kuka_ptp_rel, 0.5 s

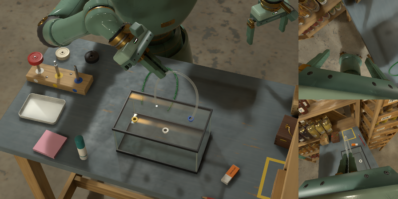R joints 110 48 -52 81 120 -96 23, 679 -265 297, 59 49 -64, 64 -77 0, 5. L joints 117 36 -83 97 144 -126 108, 547 163 124, 0 0 -100, 0 -100 0, 110. Torso joints 167. Camera 1459 -608 1245, -59 23 -78, 42 90 -6

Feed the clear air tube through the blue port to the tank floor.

R: GRIP(0.0)
